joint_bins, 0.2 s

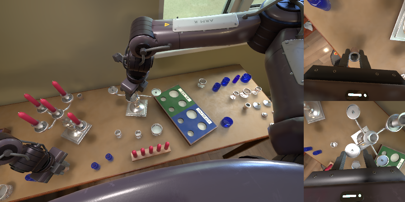R joints 99 26 -102 103 -68 -2 -58, 493 -20 1019, 19 18 -97, 70 -72 0, 48. L joints 81 77 -121 119 -55 -20 0, 307 326 834, 0 0 -100, 80 -59 1, 25. Torso joints 798. Base. Camera 125 -13 1497, 54 -13 -83, -24 -97 0

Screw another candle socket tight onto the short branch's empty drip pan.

134 159 125 146 123 132 118 96 136 120 141 151 100 127 204 36 128 128 128 128
